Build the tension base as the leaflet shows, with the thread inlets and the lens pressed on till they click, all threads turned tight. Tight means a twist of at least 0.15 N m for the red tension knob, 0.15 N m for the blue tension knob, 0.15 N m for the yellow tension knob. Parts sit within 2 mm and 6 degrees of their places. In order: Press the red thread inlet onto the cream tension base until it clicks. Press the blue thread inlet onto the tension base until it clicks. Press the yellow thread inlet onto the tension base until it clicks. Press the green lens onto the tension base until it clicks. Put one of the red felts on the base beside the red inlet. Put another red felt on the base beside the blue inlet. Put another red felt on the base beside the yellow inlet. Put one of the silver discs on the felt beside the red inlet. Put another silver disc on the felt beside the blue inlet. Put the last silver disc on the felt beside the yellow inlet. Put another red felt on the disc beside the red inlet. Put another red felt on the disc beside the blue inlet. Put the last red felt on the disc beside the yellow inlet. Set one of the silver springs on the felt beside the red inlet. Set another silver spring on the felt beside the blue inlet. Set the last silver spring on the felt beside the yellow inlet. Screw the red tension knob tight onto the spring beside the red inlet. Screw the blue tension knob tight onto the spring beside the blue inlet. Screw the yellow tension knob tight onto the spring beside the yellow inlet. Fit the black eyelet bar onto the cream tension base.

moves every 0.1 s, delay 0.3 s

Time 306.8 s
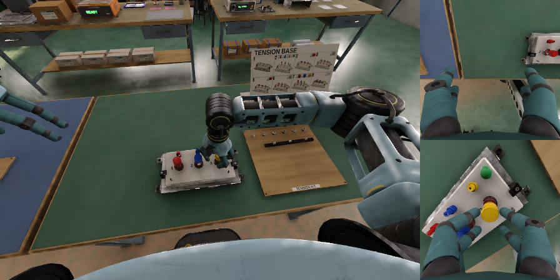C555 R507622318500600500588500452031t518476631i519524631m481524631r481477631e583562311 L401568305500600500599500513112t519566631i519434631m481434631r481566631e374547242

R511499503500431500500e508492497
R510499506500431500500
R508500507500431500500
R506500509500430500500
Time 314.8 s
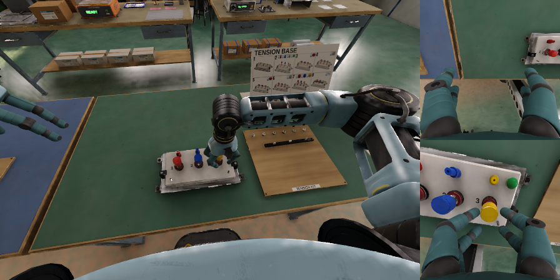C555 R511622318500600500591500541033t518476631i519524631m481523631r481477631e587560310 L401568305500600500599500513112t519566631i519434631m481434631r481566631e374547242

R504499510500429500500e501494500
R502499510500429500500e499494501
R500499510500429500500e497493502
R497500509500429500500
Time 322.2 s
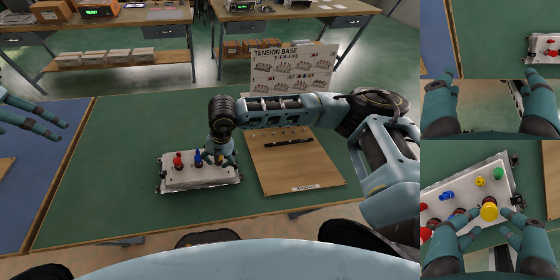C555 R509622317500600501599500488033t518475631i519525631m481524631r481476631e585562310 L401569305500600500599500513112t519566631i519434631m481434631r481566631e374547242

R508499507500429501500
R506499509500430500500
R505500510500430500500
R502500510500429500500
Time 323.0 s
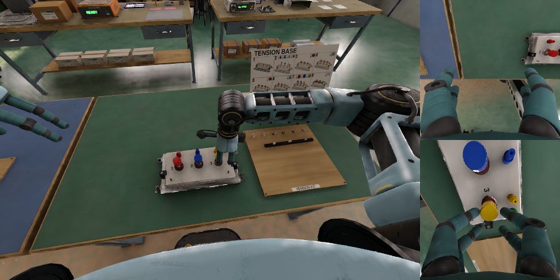C555 R514622322500600500496500600033t518475631i519525631m481524631r481476631e589559309 L401569305500600500599500513112t519566631i519434631m481434631r481566631e374547242

R495499504501454501500e493497503
R497499502501473501500e495499502
R499500500500487500500
R501499500500496500500
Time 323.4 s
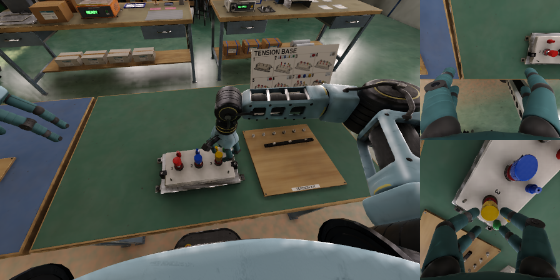C555 R512622325500600500424501565033t518475631i519525631m481524631r481476631e587557310 L401569305500600500599500513112t519566631i519434631m481434631r481566631e374547241

hold
hold
Rt500504500i500494500m500495500r500504500
hold
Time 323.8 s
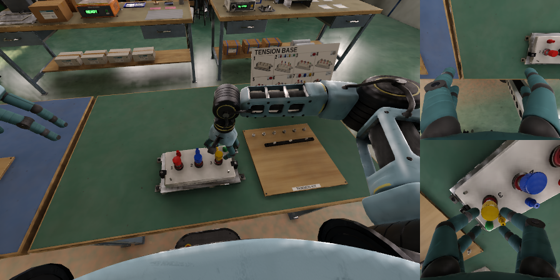C555 R511621326500600500410500544033t518475631i519525631m481524631r481476631e586556310 L401568305500600500599500513112t519566631i519434631m481434631r481566631e374547242

Rt500504500m500495500r500504500
Rt500504500i500499499m500496500r500504500
Rt500501499i500495498m500497499r500503499
Rt500508497i500484494m500487495r500513495
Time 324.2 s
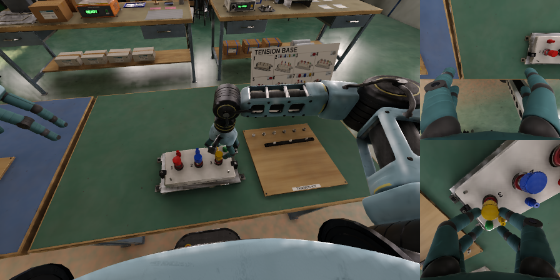C555 R511621326500600500410500544026t518479631i519521632m481520631r481479631e586556310 L401568305500600500599500513112t519566631i519434631m481434631r481566631e374547242

Rt500513495i500475490m500479491r500520491
Rt500513495m500481491r500519492
R501499498500502500500t500515495i500475490m500487494
R503499497500511500500t500516494i500474488m500489494r500511495
R504499496500524500500i500473488m500488494
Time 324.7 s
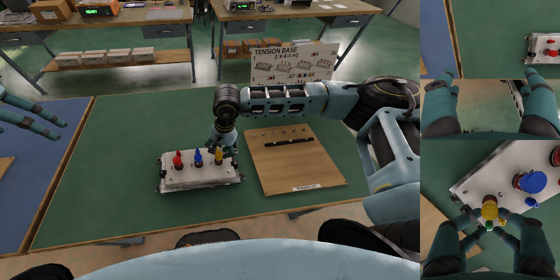C555 R511621326500600500410500544022t518481630i519519631m481509627r481490627e586556310 L401568305500600500599500513112t519566631i519434631m481434631r481566631e374547242

R506499494500541500500t500517494i500472487r500512494
R507499491500555500500t500516494i500473488m500489494r500511495
R506499489500564500500t500515495i500475489m500490495r500510496
R504499488500567500500t501514495i500476490m500491496r500509496
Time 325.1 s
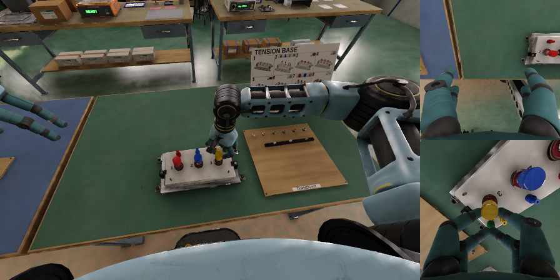C555 R512621326500600500416500555021t518482630i519518631m481505626r481494626e586556310 L401568305500600500599500513112t519566631i519434631m481434631r481566631e374547242

R502499488500568500500t501513495i500477490m500492496r500507496
R500500488500569500500t501512496i500479491m500493497r500506497
R497500489500569501500i500480492m500494497r500505497
R495499490500569501500t500511496m500495497r500505498
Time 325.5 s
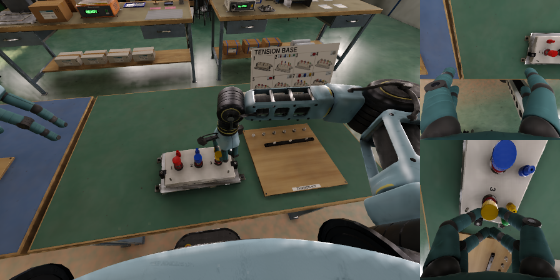C555 R514621323500600500473500596021t518482630i519518631m481505627r481494627e588557309 L401568305500600500599500513112t519566631i519434631m481434631r481566631e374547242

R493500491500568500500i500481493m500495498r500504498e496502502
R491500493500568500500e493502503
R490500496500568500500e490501504
R490500498500569500500e489504504
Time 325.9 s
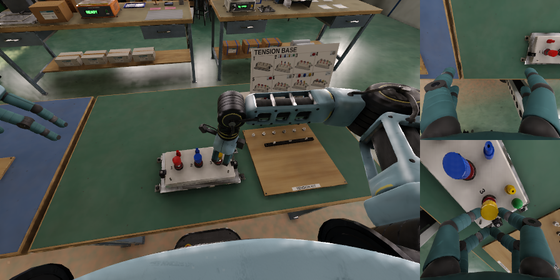C555 R513621319500600500553500585021t519481630i519518631m481506627r481493627e589559309 L401568305500600500599500513112t519566631i519434631m481434631r481566631e374547242

R489500500500569500500
R490500502501569500500
R491500505501569500500
R492500507501569500500
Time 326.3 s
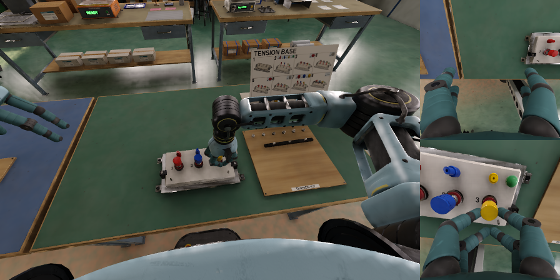C555 R510623317500600500598500519021t518481630i519518631m481506627r481493627e586560311 L401569305500600500599500513112t519566631i519434631m481434631r481566631e374547242

R494500509501569500500
R496500510501569500500
R498500511500568500500
R500500512500568500500
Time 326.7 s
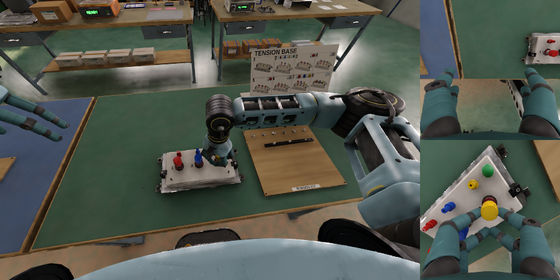C555 R506622318500600500580500440021t518481630i519519631m481506627r481493627e583563312 L401569305500600500599500513112t519566631i519434631m481434631r481566631e374547242

R503499512501569500500e499502500
R505499511501569500500e502502499
R507500510501569500500i499480492m500494497r500505498e502502499
R509500509500567500500
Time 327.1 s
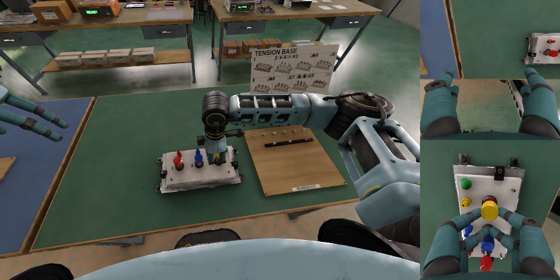C555 R505623321500600499510499401021t518481630i519519631m481506627r481493627e581565312 L401569305500600500599500513112t519566631i519434631m481434631r481566631e375547242

R510500506500557500500
R509500504500545500500
R507500502501528500500
hold
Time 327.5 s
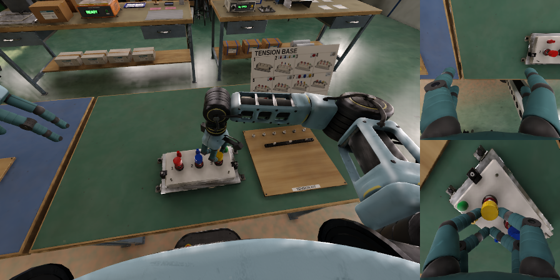C555 R506622325500600500433500426021t518481630i519519631m481505627r481493627e582566311 L401569305500600500599500512112t519566631i519434631m481434631r481566631e374547242

hold
Rt500510497i499480492m500495498
hold
Rt500508498i499485495m500497499r500503499
